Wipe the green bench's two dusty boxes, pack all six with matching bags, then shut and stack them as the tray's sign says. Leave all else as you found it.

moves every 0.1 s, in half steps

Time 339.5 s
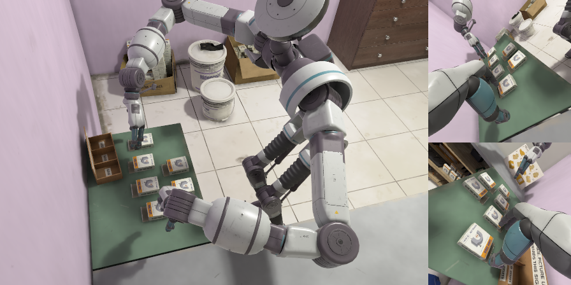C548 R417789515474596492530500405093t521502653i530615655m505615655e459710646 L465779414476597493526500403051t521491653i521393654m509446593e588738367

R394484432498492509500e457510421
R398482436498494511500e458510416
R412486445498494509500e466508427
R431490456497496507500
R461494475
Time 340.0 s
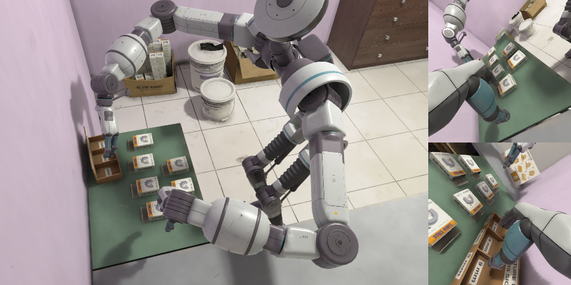C548 R394785500469594488535499406095t521500653i530616655m505616655e449712627 L465779414476597493526500403051t521491653i521393654m509446593e588738367

hold
R498498500
hold
R500500500500500502500
hold
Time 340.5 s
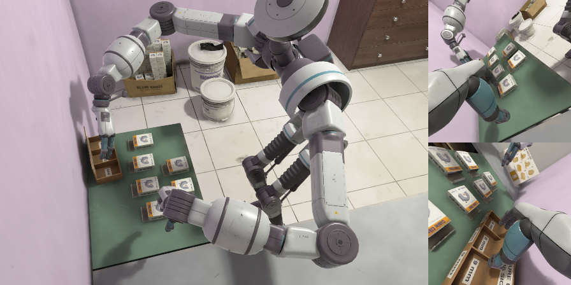C548 R392785499468594488535500406095t521500653i530616655m505616655e449713626 L465779414476597493526500403051t521491653i521393654m509446593e588738367

hold
R502536502
R502568502
R502582502e500538492
R498562500e500526492
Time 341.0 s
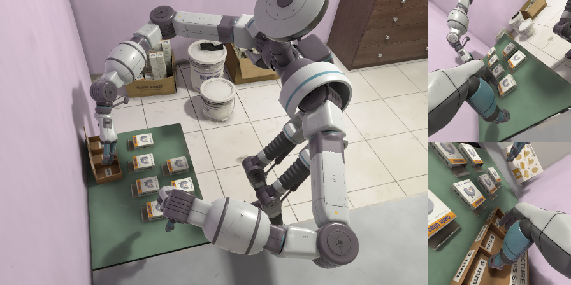C548 R392795499468594488535500406095t521500653i530616655m505616655e449718625 L465779414476597493526500403051t521491653i521393654m509446593e588739367

R500536500
hold
hold
Rt500503500m500498500
Rt500506500i500496500m500495500
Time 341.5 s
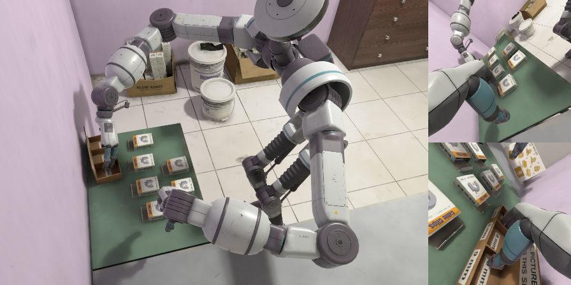C548 R392800499468594488535500406095t521501653i530616655m505616655e449720624 L465779414476597493526500403051t521491653i521393654m509446593e588738367

Rt500509500i500493500m500492500
Rt500506500i500490500m500490500
Rt500505500i500491500m500495500
Rt500501500i500501500m501500500
Rt500506501i500501500m500500499
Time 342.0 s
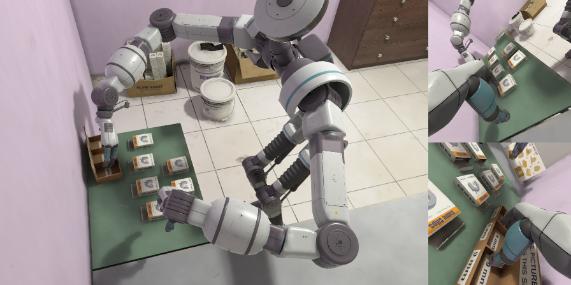C548 R392800499468594488535500406081t521506653i530607655m505608655e449720624 L465779414476597493526500403051t521491653i521393654m509446593e588738367

Rt500509501i500499500m500499500
Rt500511500i500495500m500497500
Rm500496500
Rt501508500
Rm500495499
hold
Rt500508500
R504500487
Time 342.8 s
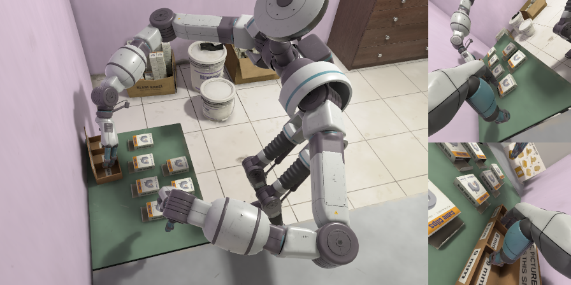C548 R392800499468594488535500406079t522509653i530609655m506609654e449720624 L465779414476597493526500403051t521491653i521393654m509446593e588738367

R508500466500504500500
R512500445500506500500
R514500434500506500500e483488452
R513500430498506500500e482486448
R515500430498506500500
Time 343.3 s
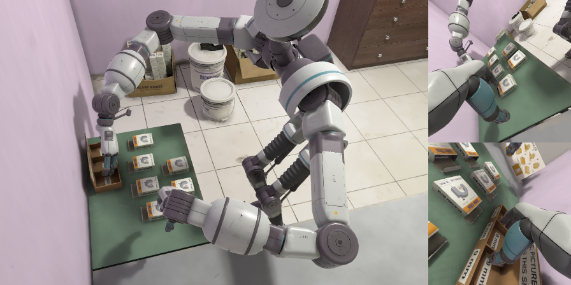C548 R395800486468594489531500405079t521509653i530608655m506608654e446718614 L465779414476597493526500403051t521491653i521393654m509446593e588738367

R515500430500508500500
R515500430500508500500
R515500430500506500500e489488443
R515500430498506502500e489488441
R513500430498506502500e491488441
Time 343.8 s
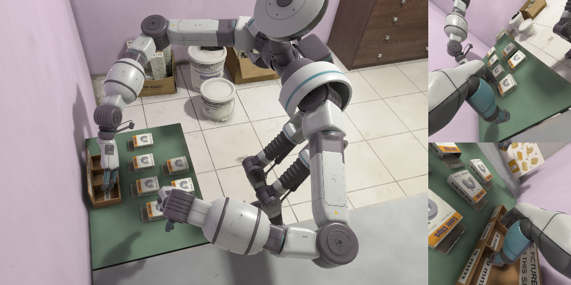C548 R398800468467594491525500403079t521509653i530608655m506608654e442715600 L465779414476597493526500403051t521491653i521393654m509446593e588738367

R516502432500508500500
R514500434500508500500
R513502439
R508500456498504502500
R506500477
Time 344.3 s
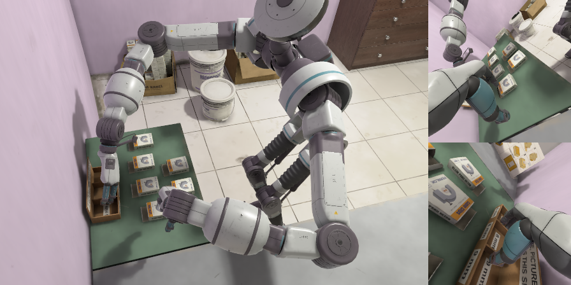C548 R402800453467594493520500402079t521508653i530608655m506608654e441715586 L465779414476597493526500403051t521491653i521393654m509446593e588738367

hold
hold
hold
Rt501507500i500497500m500498500
Rt500502500i500499500m500499500
Rt500499500i500501500m500501500
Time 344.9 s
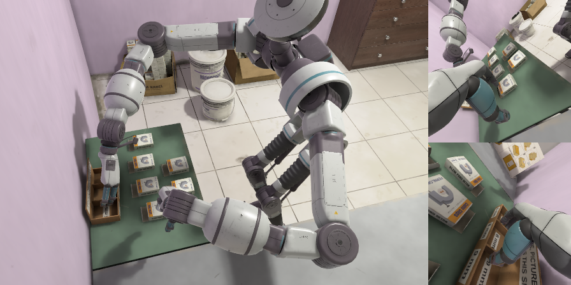C548 R402800452466594493520500402082t521507653i530609655m506609654e441714585 L465779414476597493526500403051t521491653i521393654m509446593e588738367

hold
Rt500499500i500501500m500501500
Rt500499500i500501500m500501500
Rt500497500i500503500m500503500
Rt500494500i500506500m500505500
Ri500504500
hold
R500496500e500490498
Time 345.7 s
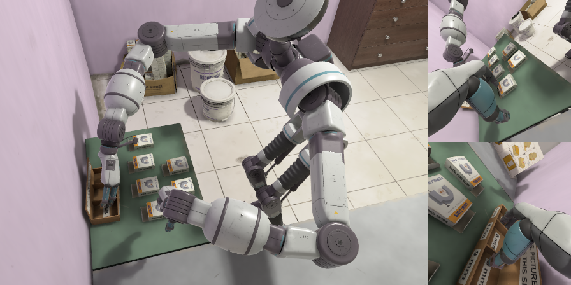C548 R402800452466594493520500402093t521501653i530615655m505615654e441715585 L465779414476597493526500403051t521491653i521393654m509446593e588738367

R502472502i500501500e498478502
R506444501e498464509
R522430506e497456519
R534432508e500452522
R528456507e501468516 L500498500
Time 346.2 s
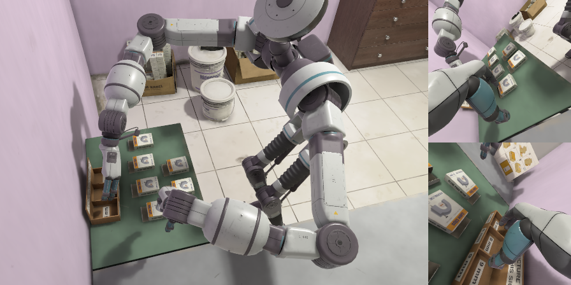C548 R406788453466594493520500402094t521500653i530615655m506615654e441706588 L465779414476597493526500403051t521491653i521393654m509446593e588739367

R511482504e501486506
R502504502502500498500e500504500
hold
hold
Lt500501500i500499500m500500501
